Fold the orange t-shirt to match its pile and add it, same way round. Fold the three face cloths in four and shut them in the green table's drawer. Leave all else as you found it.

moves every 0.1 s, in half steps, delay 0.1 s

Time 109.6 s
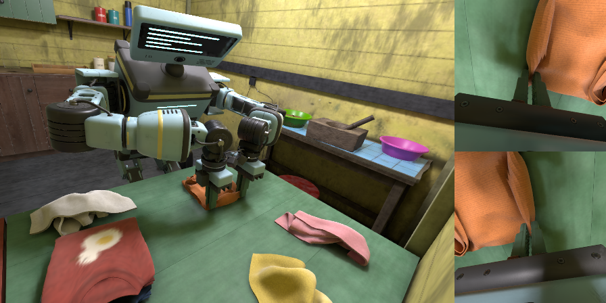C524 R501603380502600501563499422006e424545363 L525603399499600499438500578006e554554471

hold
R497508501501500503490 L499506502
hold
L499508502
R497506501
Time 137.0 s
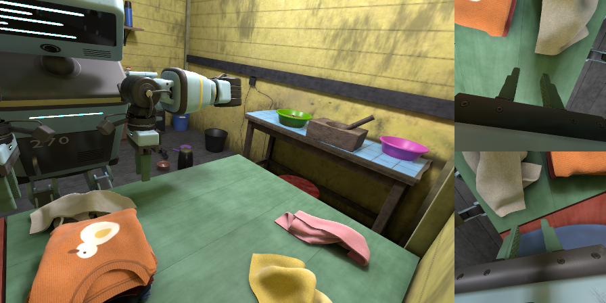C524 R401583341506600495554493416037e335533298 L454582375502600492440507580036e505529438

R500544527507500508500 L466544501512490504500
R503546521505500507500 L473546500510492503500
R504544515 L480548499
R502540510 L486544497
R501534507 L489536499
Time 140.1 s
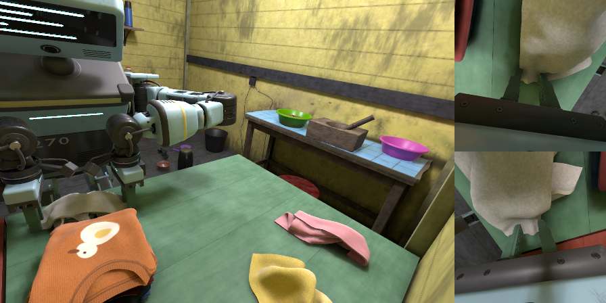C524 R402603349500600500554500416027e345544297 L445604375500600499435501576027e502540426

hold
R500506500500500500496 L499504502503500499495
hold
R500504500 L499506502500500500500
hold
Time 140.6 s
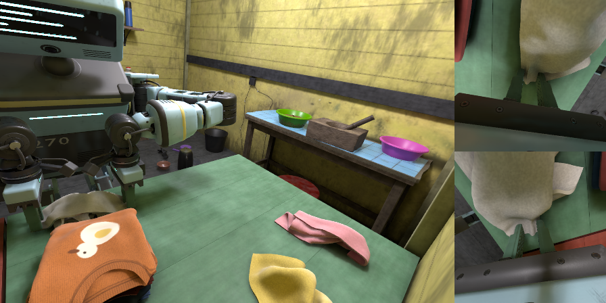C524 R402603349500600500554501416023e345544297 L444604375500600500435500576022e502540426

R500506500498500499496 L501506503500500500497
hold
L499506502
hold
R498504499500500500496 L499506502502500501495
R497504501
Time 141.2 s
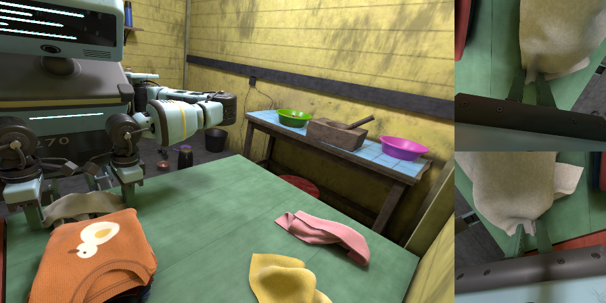C524 R402604349500600500554500416019e345544297 L444604375500600499435501576019e502540426

L501506503
R500506500
R500506500499500502496 L499504502500500500496
R497506501
L499506502
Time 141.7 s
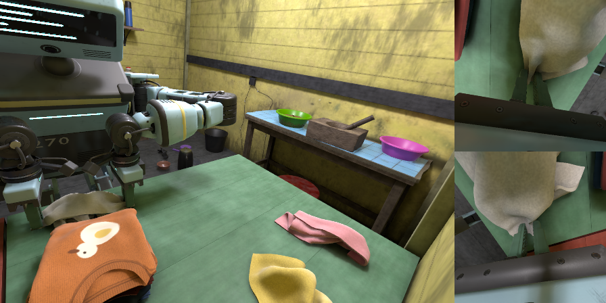C524 R402603350500600500554500416012e345544297 L444604376500600500435500576012e502540426

hold
R498504499500500500497 L499506502501500498497
R497504501500500500497 L498506504501500498497
R499506502
hold
R497506501499500502497 L501506503502500501497
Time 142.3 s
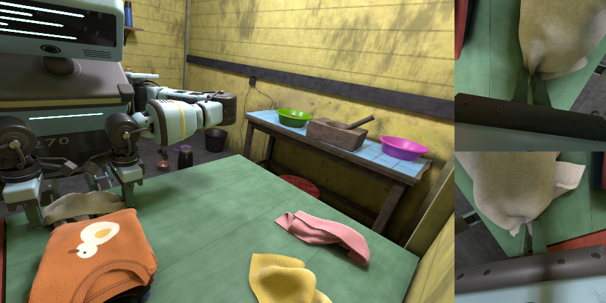C524 R401604350500600500554500416008e344544297 L444604376501600499435501576009e502540426

L498506504502500501497
R499504502 L499506502
hold
R499506502
R499506502500500500490 L499504502500500500490
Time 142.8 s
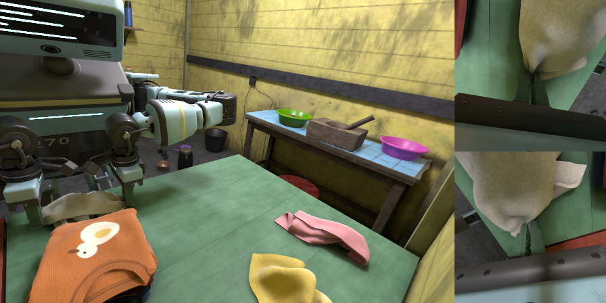C524 R401604350500600500554500416004e345544297 L444604376501600500434501576005e502540426

hold
L499506502
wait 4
R497496501 L499498502
R497488501 L501488503
R498474499 L500474504
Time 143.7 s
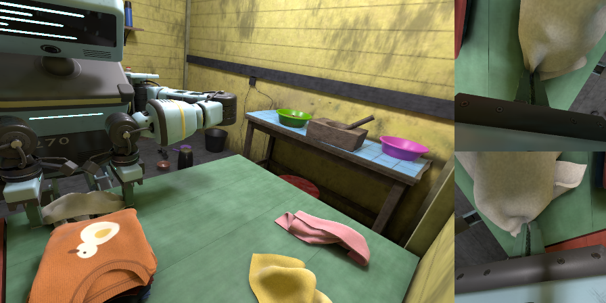C524 R401603350500600500554500416004e345544297 L444604376501600500434501576004e502540426

R497460496 L500462504
R497452496 L503454504
R499450497 L505448503
R502448496501498498500 L505448503499502502500
R504448497503498495500 L504448504497502505500e503472521
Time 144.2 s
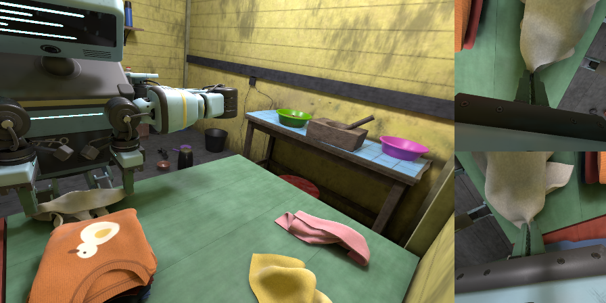C524 R400593349500600500554500416004e343538298 L444593377501600500434501576004e502535428

R504448496505496494500 L504448504496500507500
R504448496506496492500 L505448503495500506500
R507448495506496492500e478480500 L508448502494500508500
R507448495505496494500e481474502 L508448502494500508500
R509448496505496494500 L508450502495500506500
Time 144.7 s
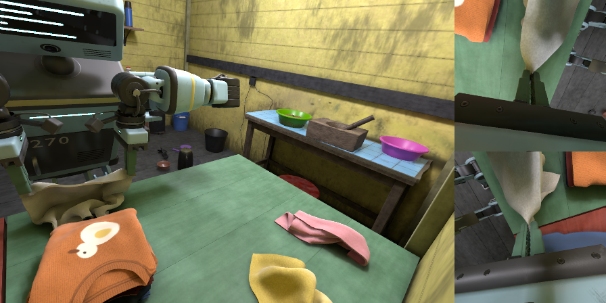C524 R402578348506600505557500418004e338532298 L446579378495600495435500576004e503529435

R510448494505496494500 L508450502495500506500
R511448492506496492500 L510448503496500509500
R511450492506496492500 L510448503496502509500
R511450492505496494500 L510448503495502506500
R513450493504496496500 L508450502496500504500e499480520
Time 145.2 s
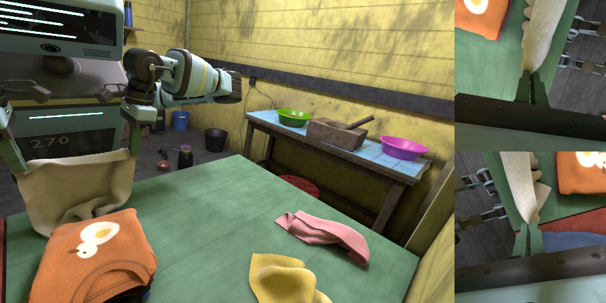C524 R405562346513599511560501420004e335527299 L448563379487599489435500576004e505525442

R513450493504496496500 L509450500496500504500e498480517
R513450491503496495500 L512450499497500505500e496482512
R516452490503494495500 L513450497497500505500
R518454491503494495500 L513452497496500504500
R518456491503496495500e508482506 L513454497496500503500
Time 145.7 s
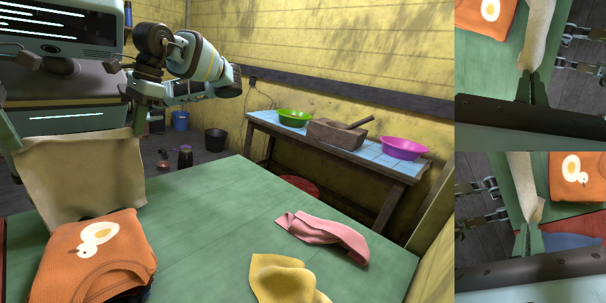C524 R408550344516598515563501422004e337524300 L451550379483598486435499576004e504521445

R515460492502496496500e505478507 L510460498498500504500
R510472494502496496500e506486505 L508470497
R507480495 L506480496499500502500
L503490499
R503498499
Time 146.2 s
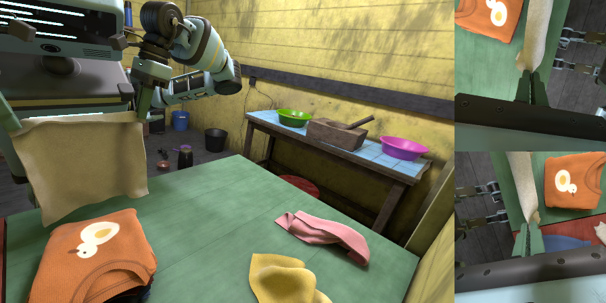C524 R412540342519597517565500424004e339520301 L454540378480597484435499576004e503518446

hold
R500500500
hold
hold
hold
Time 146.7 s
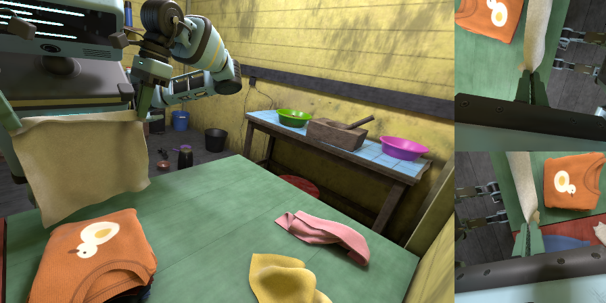C524 R412540342519597517565500424004e339520301 L454540378480597484435499576004e503518446

hold
hold
hold
hold
hold
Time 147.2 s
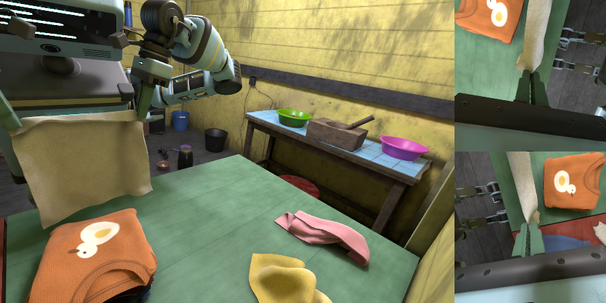C524 R412540342519597517565500424004e339520301 L454540378480597484435499576004e503518446

hold
hold
hold
hold
hold
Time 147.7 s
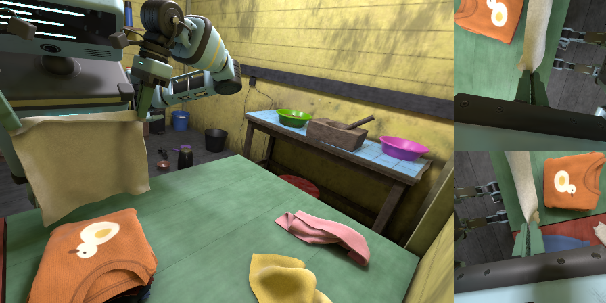C524 R412540342519597517565500424004e339520301 L454540378480597484435499576004e503518446

hold
hold
hold
hold
hold
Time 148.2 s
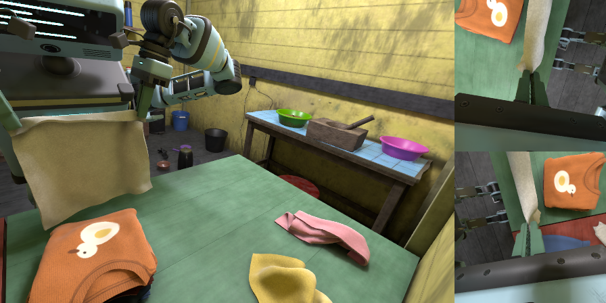C524 R412540342519597517565500424004e339520301 L454540378480597484435499576004e503518446

hold
B500501500
B500503500
B500507500
B500511500
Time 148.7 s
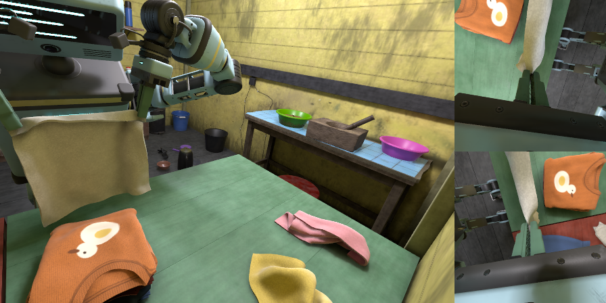C524 R412540342520597517565500424004e340520302 L454540378480597484435499576004e504518447

B500514500
L502500501 B499517500
B499520500
B499523500
B500526500
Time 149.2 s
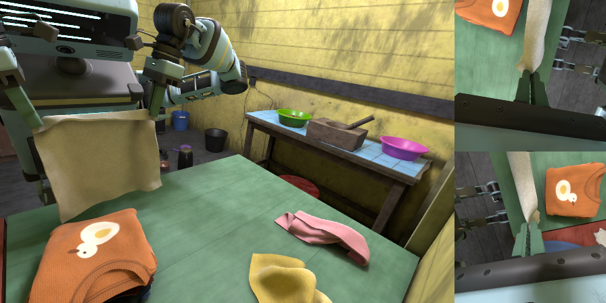C524 R419540349520597517565500424004e347520309 L461540384480597484435499576004e511518453

B500528500
B499531500
B499533500
B499535500
B499535500
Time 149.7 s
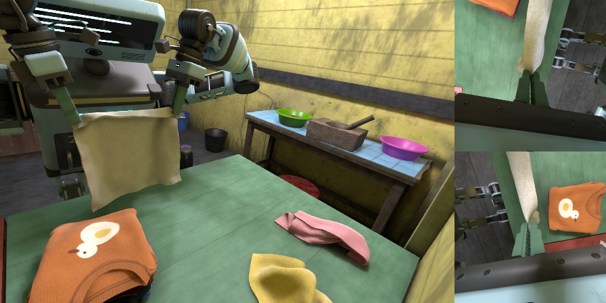C524 R430540358520597517565500424004e357520318 L472540394480597484435499576004e522518462

B499536500
B499538500
B499539500
B499538500
B499538500
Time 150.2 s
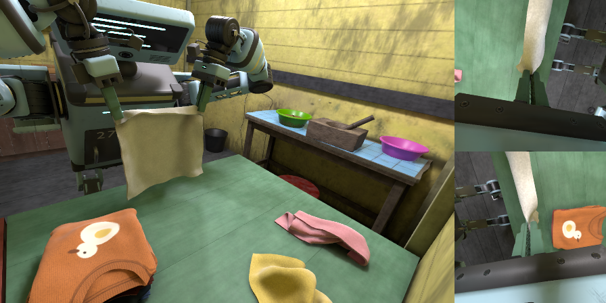C524 R446540372519597517565500424004e372520332 L488540408480597484435499576004e537518476

B499537500
B500537500
B500536500
B499534500
B499532500
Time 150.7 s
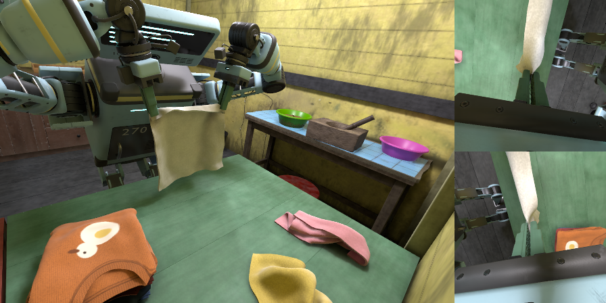C524 R463540387519597517565500424004e390520348 L505540423480597484435499576004e555518492

B499530500
B499528501
B499526501
B500523500
B500520499
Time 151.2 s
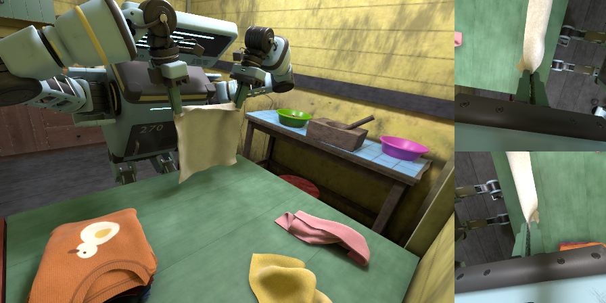C524 R473540397519597517565500424004e400520356 L515540433480597484435499576004e564518501

B500517500
B499513500
B499510500
B500506500
hold
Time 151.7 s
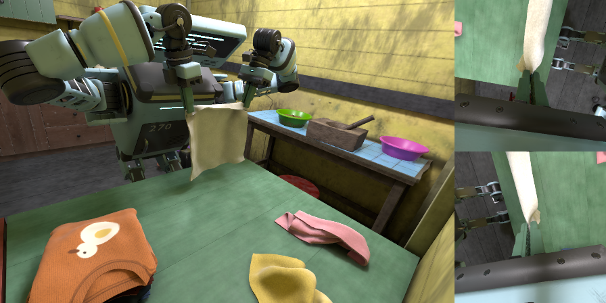C524 R480540403519597517565500424004e407520362 L522540439480597484435499576004e571518507

hold
hold
hold
hold
hold
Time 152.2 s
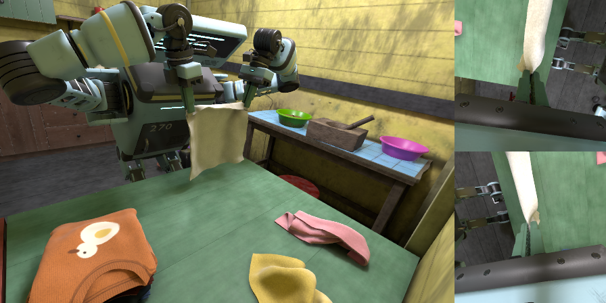C524 R480540403519597517565500424004e407520362 L522540439480597484435499576004e571518507

hold
hold
hold
hold
hold
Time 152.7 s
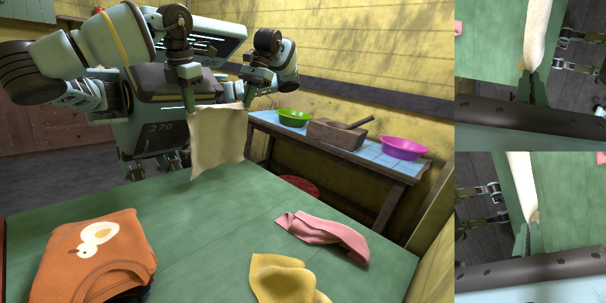C524 R480540403519597517565500424004e407520362 L522540439480597484435499576004e571518507

hold
hold
hold
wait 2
R502500501 L502500501
R507500504 L507500504
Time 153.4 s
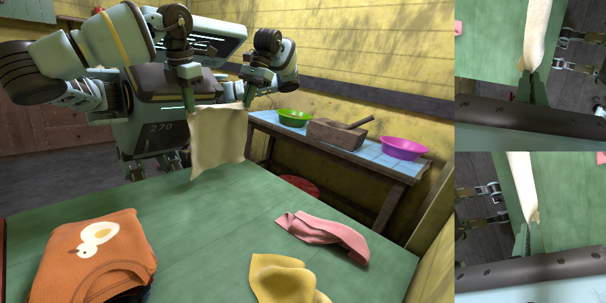C524 R480540403519597517565500424004e407520362 L522540439480597484435499576004e571518507

R517500506499500502500 L517500506501500498500
R529500510496500503500 L529500513502500496500
R538500513496500503500 L539500515504500497500
R545500513496500504500 L545500513504500496500
R548500511496498504500 L547500513504500496500
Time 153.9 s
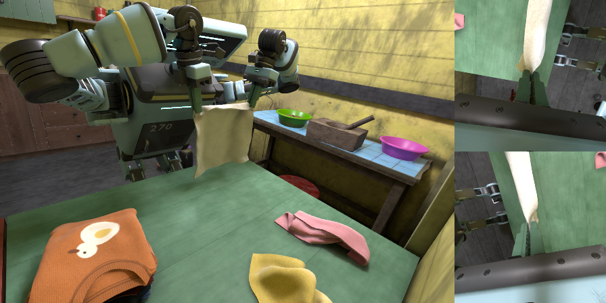C524 R487540405517597515565500424004e417517365 L529540441482597486435499576004e572520511

R547500508496498504500 L548502511504500496500
R546500507496500504500 L547502508504500493500
R543500504496500504500 L545500505504500493500e501498512
R540502500496500504500 L542500501504500496500e499496506
R538502495496500504500e532488521 L539502497504500496500
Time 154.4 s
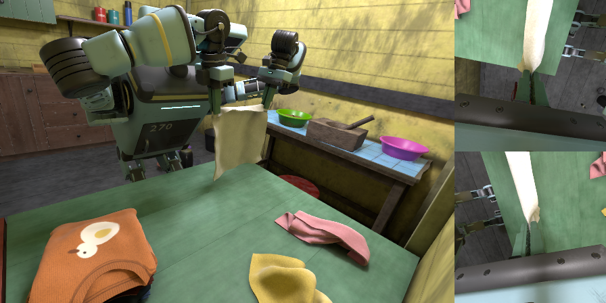C524 R499540407512599511565500424004e428515369 L541540444487598489435500576004e573521514

R538502492496500504500 L537502494503500495500
R533502492496500503500 L533502492504500493500
R530502488496498503500 L532502489505500494500
R528504485496500504500 L528502485504500496500
R528506480496500504500 L525504481502500496500
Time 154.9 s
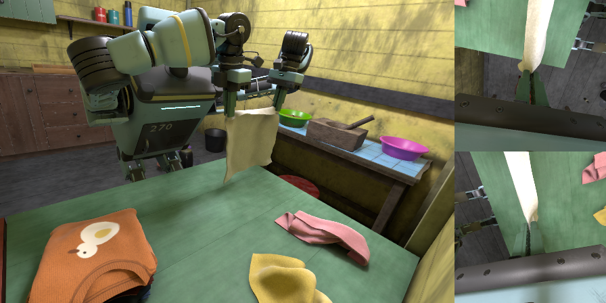C524 R508541405508599508565500424004e436513374 L551541442492599493435500576004e573521512

R529508474 L526508475
R528512467 L529512470501500498500
R525518468 L528516467e496500480
R522522473 L524520470e496494487
R511524487 L513522484e497492501
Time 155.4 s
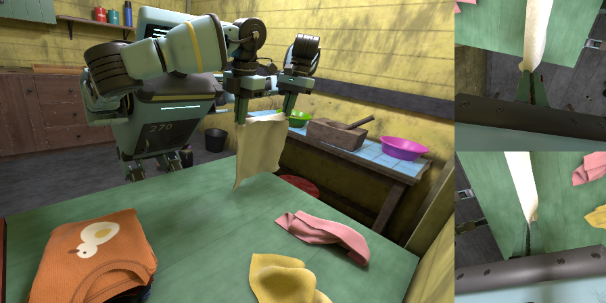C524 R516544397506600506565501424004e442515377 L558544435493600495435500576004e572521507

R498528504 L501526498e503502513
R487530513 L490530511e507510521
R482532518 L484534519
R480532521 L482532522
R481530524500500500500e486508488 L481528524
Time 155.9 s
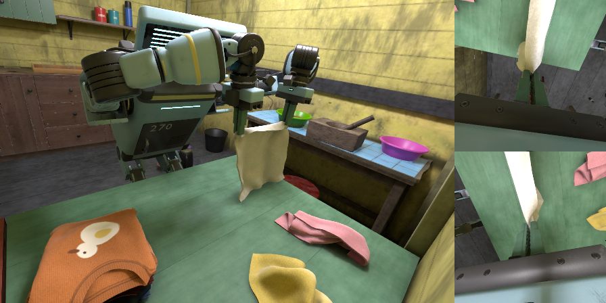C524 R515552398507600506565500424004e440519374 L558551435494600494435500576004e573522510

R479526523 L479526523
R478522525 L478526525
R478522525 L478524525
R478524525 L478524527
R477524524 L478524525
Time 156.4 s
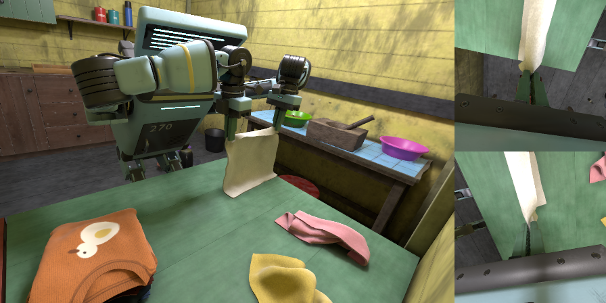C524 R509560406507600505565500424004e437522370 L552560442494600494435500576004e575527517

R477526524 L478524525
R478526525 L480524526
R478526525 L480526526
R479526523e494504495 L479528523e501506521
R480528521e494506495 L479528523
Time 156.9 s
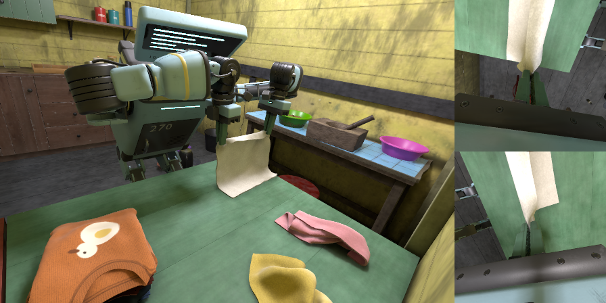C524 R503567412507600505565500424004e434525369 L546567449494600494435500576004e576530523

R480526521e497508496 L482526522
R482528522e497508496 L482530522
R482528522 L480530521
R480528521 L482528522
R480528521 L482528522
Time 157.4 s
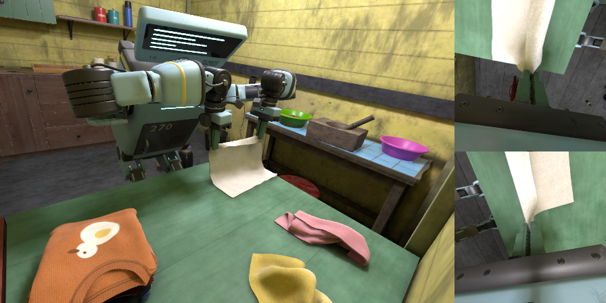C524 R498574418507600506565500424004e434527368 L541574455493600494435500576004e576532527

R483530521 L482530522
R484528519 L483528521
R485524517 L485524517
R489518513 L489518513
R493512510 L493512510
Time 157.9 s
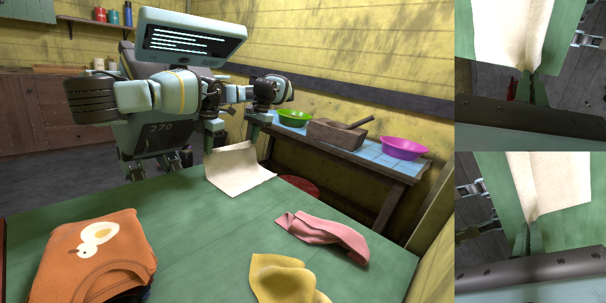C524 R493581423507600506565500424004e434530367 L536581460493600494435500576004e577536530

R496506504 L496506504
hold
hold
hold
R504500496 L504500497
